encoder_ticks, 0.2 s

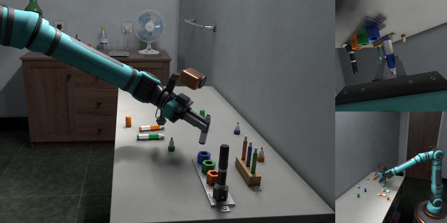R joints -12 4 115 -82 49 108, 789 -19 113, 67 -62 -40, 68 73 -1, 21. Camera 379 -904 478, 30 90 -32, 95 -30 3
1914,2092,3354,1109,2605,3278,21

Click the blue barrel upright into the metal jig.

1943,2075,3419,922,2602,3418,0
